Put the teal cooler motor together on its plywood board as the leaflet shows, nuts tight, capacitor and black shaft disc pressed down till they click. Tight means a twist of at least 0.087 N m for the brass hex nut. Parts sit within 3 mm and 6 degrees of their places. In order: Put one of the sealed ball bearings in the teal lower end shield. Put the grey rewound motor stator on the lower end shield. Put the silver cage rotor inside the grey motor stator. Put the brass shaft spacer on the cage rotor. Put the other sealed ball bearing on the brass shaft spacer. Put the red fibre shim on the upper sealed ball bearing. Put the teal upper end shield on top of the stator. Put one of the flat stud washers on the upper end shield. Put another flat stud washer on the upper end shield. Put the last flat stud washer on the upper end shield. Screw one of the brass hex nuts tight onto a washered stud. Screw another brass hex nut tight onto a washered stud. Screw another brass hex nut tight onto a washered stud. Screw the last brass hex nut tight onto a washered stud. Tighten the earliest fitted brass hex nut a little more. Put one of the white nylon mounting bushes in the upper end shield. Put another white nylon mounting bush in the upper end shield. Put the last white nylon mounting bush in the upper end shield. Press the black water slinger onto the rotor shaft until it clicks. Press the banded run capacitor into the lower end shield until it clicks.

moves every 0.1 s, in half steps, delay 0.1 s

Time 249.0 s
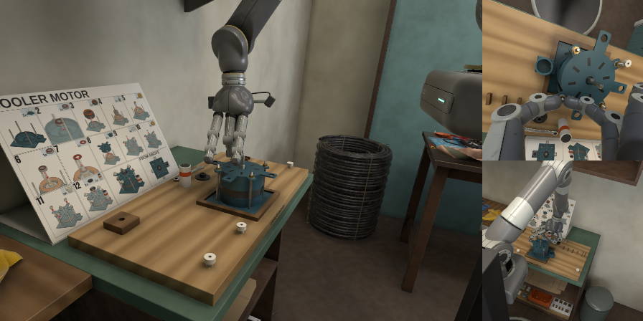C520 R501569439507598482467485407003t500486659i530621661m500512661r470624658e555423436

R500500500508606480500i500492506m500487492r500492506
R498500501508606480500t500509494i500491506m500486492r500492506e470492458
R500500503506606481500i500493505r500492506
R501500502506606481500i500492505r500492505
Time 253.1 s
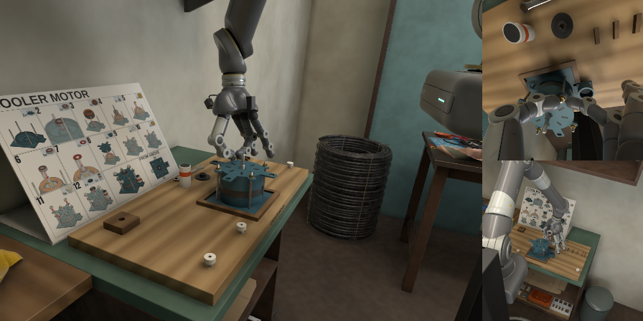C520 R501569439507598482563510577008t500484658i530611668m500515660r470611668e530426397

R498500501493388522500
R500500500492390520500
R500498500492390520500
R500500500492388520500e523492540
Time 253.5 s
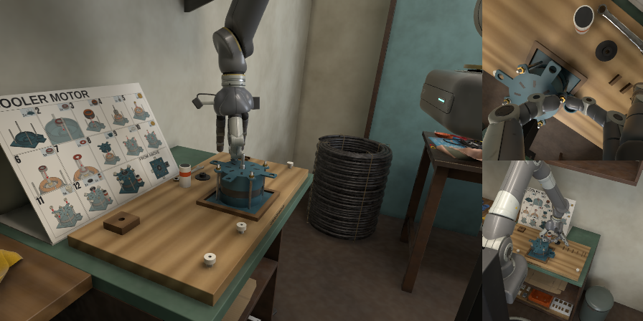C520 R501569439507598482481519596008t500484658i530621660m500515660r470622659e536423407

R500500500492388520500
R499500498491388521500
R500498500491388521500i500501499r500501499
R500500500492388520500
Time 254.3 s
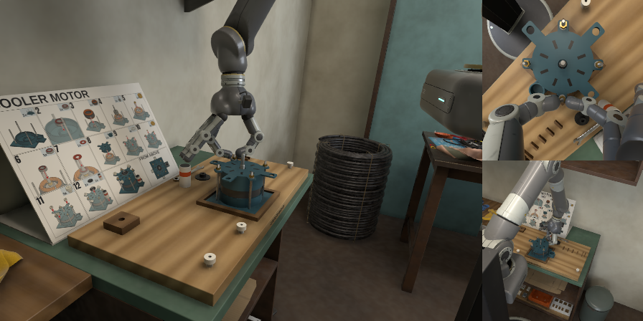C520 R501569439507598482408499461008t500484658i530623659m500515660r470623658e548421426

R500500500492396520500
R500500500497438512500
R500500500498480504500
hold
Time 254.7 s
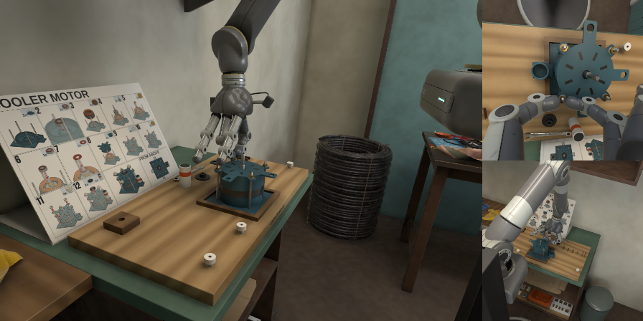C520 R501569439506598482456487411008t500484658i530624657m500515660r470624657e554423433

hold
Rt500504500m500496500
R501500502502502499500t500505500m500495500
R500500500502512499500m500495500
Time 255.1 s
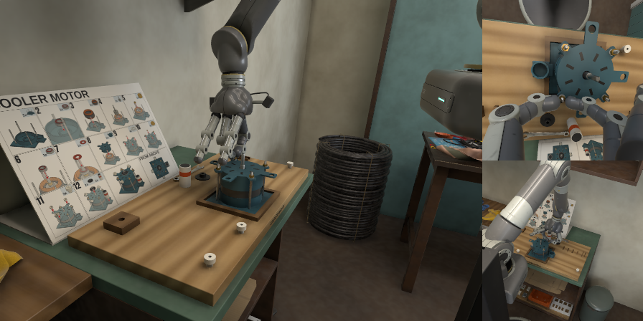C520 R501569439506598481457486411006t500484658i530624657m500514660r470624657e554423434

R500500500502528496500t500500499m500497498
R500502500505560489500t500503497i500496503m500493495r500495504
R500502500506590484500t500506495i500493506m500488492r500493506
R500500500506604481500t500508495i500492506m500487492r500492506
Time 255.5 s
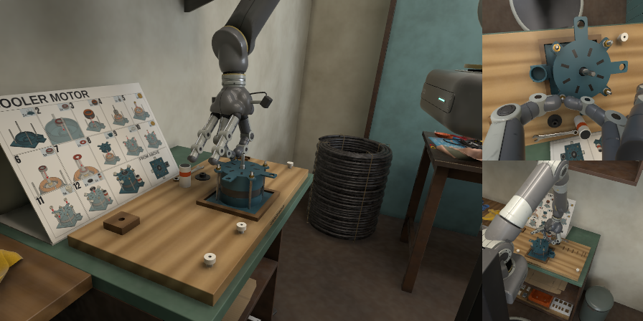C520 R501569439506598482436490424003t500486658i530623658m500512660r470623658e552422431

R500500500508606480500i500492506m500487493r500492506e470496455
R500500500508606480500i500492506r500492506
R500500500506604481500i500492505r500492505
R501500502506604481500i500492505r500492505
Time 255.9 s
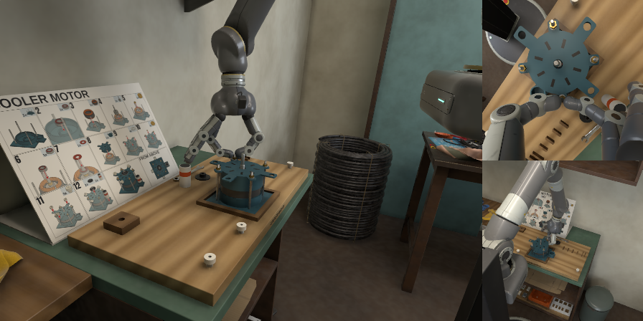C520 R501569439506598482400506494003t500486658i530614666m500512659r470614666e546421422

R501500502506606481500i500492505r500492505
R500500500508606480500i500492505r500492505
R500502500508604480500i500492505m500488494r500492505
R500502500508604480500i500493504r500492504e470508450
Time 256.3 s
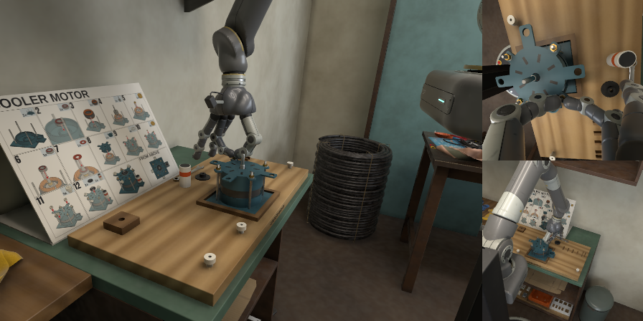C520 R501569439506598482429517569003t500486658i530604672m500511659r470604672e541422414

R502502499508606480500
R500502500508606480500
R500502500506604481500r500498501
R500502500507604483500
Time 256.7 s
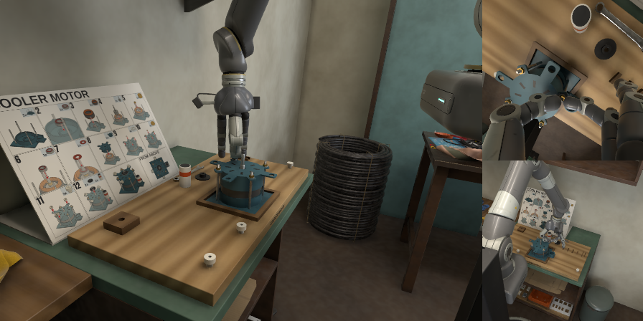C520 R501569439507598482505518598003t500485658i530598676m500511660r470596676e534424404

R500502500508604480500
R500502500508604480500
R500502500508606480500
R501502502506606481500
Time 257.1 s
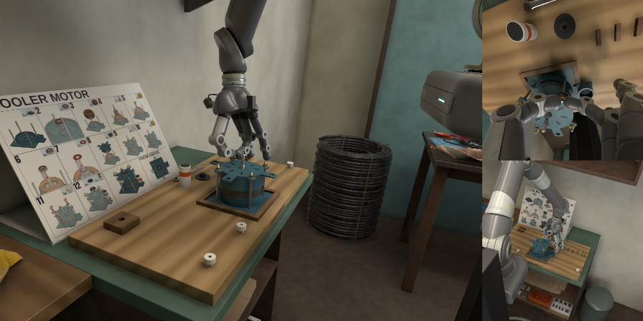C520 R501569439506598482576507564003t500486658i530597676m500512660r470595676e529428394

R501504502506606481500
R503502500508604480500
R503502500507604478500
R503504500505604479500
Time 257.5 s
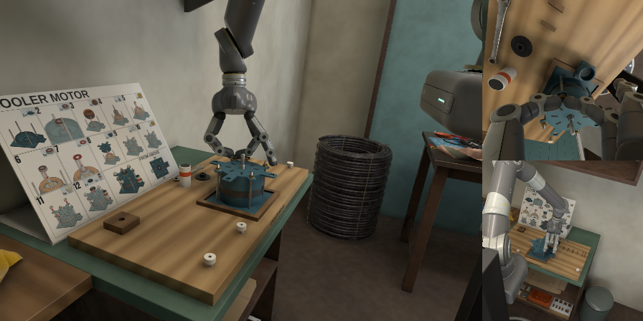C520 R501569439506598482599492488002t500486658i530597676m500512661r470595676e524434384

R503502500506598481500
R503502500505560489500
R502502499502520496500
hold
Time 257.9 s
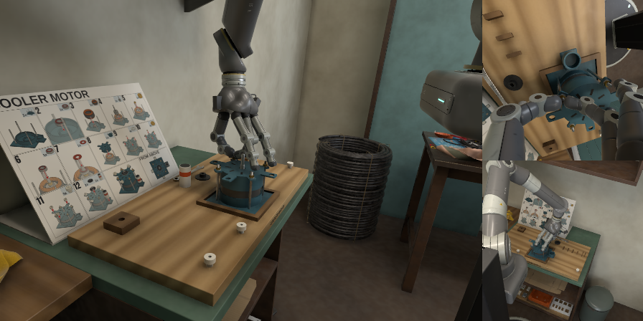C520 R501569439506598482569483430003t500486657i530597676m500512661r470595676e520441376

hold
R503502500500496500500t500506497m500490494
R503504500498492501500t500502499m500496498
R503504500498474504500t500499500m500501500
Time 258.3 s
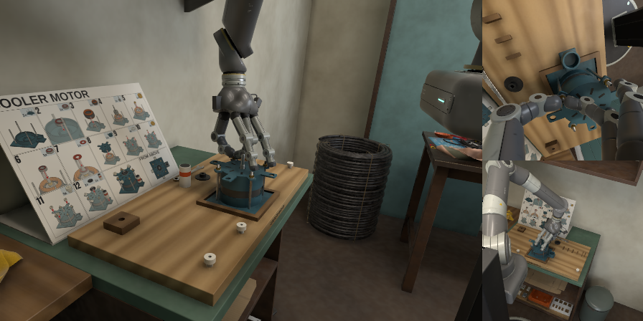C520 R501569439506598482569483429003t500486657i530597676m500512661r470595676e520441376

R503502500497452507500t500498500m500502500
R502502499495422513500t500497500m500502500
R502500499493398517500
R501500502492390520500t500499500m500501500
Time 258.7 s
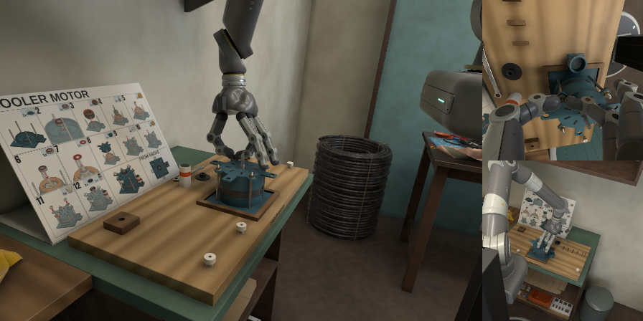C520 R501570439506598482590487459006t500484658i530597676m500514661r470595676e522437380

R498500501492390520500
R498500501492390520500
R500498500492388520500i500503498m500501500r500504498
R501498502492388520500t500501500i500513492r500514492
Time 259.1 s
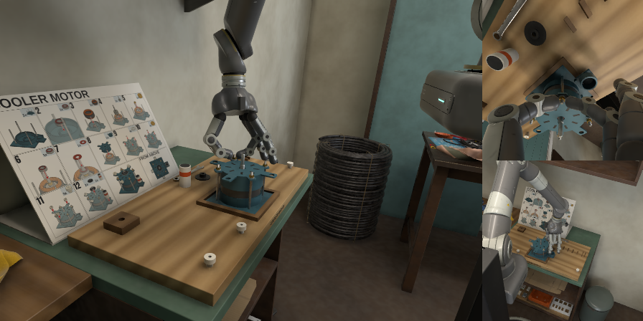C520 R501570439507598482591501542008t500483657i530597676m500514661r470595676e527430391

R500498500492390520500i500516490r500517491
R498500501492390520500i500515490m500500499r500516490e523482543
R498500501492390520500i500510493r500510493
R500500500492390520500
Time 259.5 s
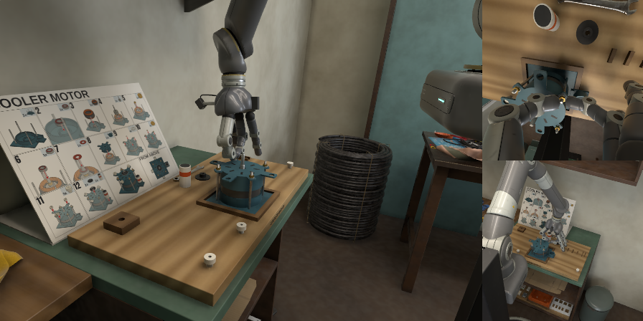C520 R501570439507598482527515595008t500484658i530612667m500515661r470612667e533425401

R500500500492390520500
R500500500492390520500
R500500500492390520500
R500498500492390520500
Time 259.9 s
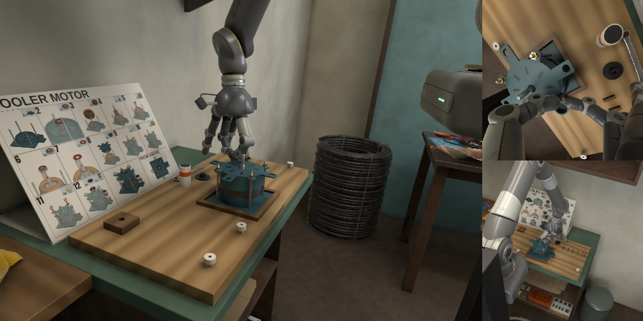C520 R501570439506598483444518581008t500484658i530617663m500515660r470617663e539422411

R500498500492390520500
R500500500492390520500
R500500500492390520500i500502499r500501499
R502500499492388520500i500504497r500504497
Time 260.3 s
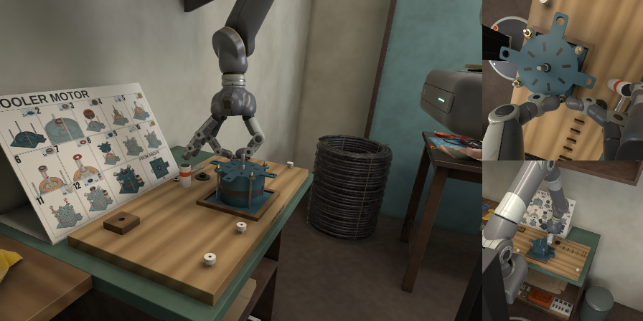C520 R501569439506598482401508508008t500484657i530617663m500515660r470617663e545421421

R502500499494390519500i500505496r500506495
R502500499494390519500i500504496r500506495
R499500498491390519500i500504497
R500500500491390519500m500499500e523510535
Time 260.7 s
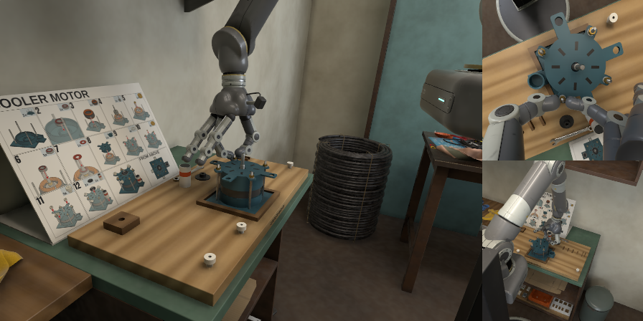C520 R501569439506598483429492430008t500484657i530622659m500515660r470622659e551422430

R501500502494398519500r500502499
R502500499497438512500
R500500500498480504500
hold
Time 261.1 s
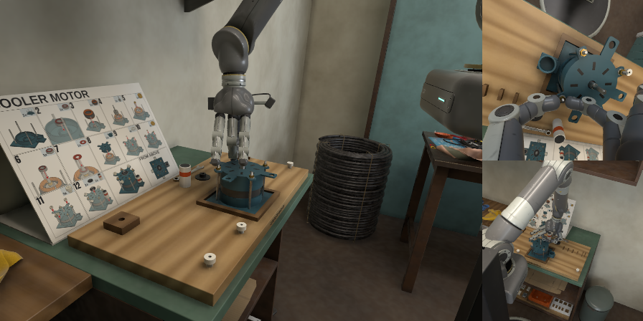C520 R501569439506598482492483402007t500484657i530625657m500514660r470625657e556423436

R499500498
hold
hold
Rt500504500m500495500
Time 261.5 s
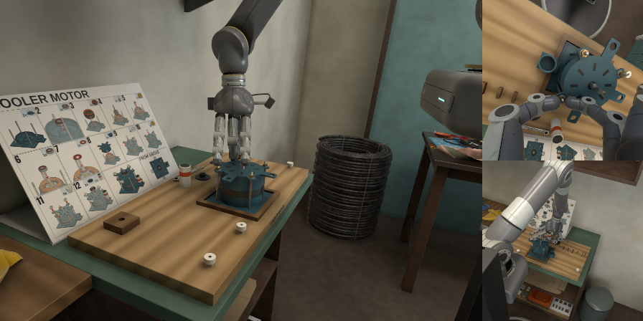C520 R501569439506598482493482402007t500484657i530625657m500514660r470625657e556424437

R500500503500502500500
R500498503500512497500t500501500m500495500
R500500500501528494500t500501499m500497498r500499501
R500500500505562489500t500504497i500496503m500492494r500496504
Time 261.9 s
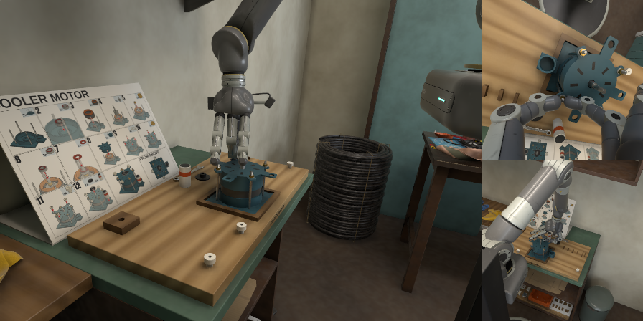C520 R501569439507598482486483402004t500485658i530625657m500512661r470625657e556424436

R498500501507596483500t500507495i500492507m500488491r500493506
R498500501508612480500r500492507
R498500501508614480500t500508496i500492506m500487493r500492506
R500500503507614478500i500492506r500492506
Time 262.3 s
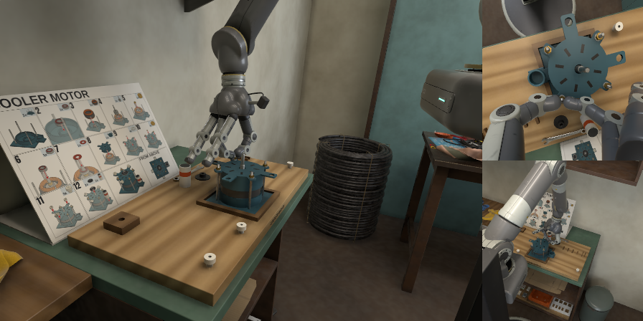C520 R501569439506598482423493437003t500485658i530618663m500512659r470618663e551422430

R500500503507612478500t500508495i500492506r500492506
R500502503508612480500i500492505r500492505
R501502502508614480500
R501502502508614480500
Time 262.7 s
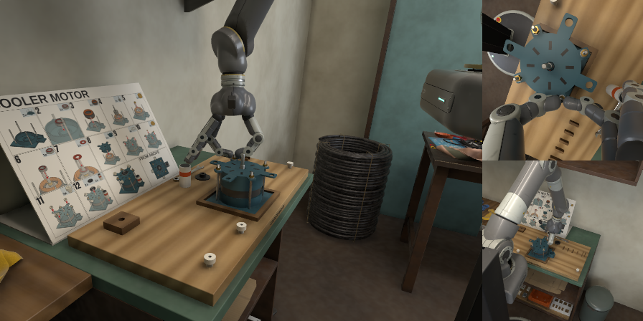C520 R501569439506598482402510519003t500485658i530607670m500511659r470607670e545421421

R501502502507612478500i500495503r500495503
R503502500507612478500i500494503r500494503e468508449
R502502499507614478500
R502502499509612479500
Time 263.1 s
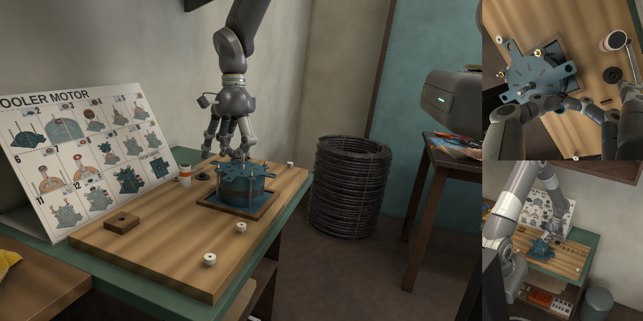C520 R501569439506598482454519587003t500485658i530601674m500511659r470601674e539422411

R500502500508612477500t500509495i500496502r500496502
R500502500507612478500
R500502500508612480500
R500504500508612480500
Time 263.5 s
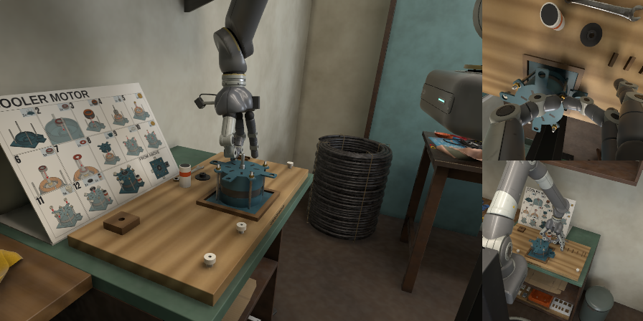C520 R501569439506598482540514591003t500485658i530597676m500511660r470597676e533425401

R500504500507612478500
R500504500507614478500
R500504500507614478500
R502504499507612478500
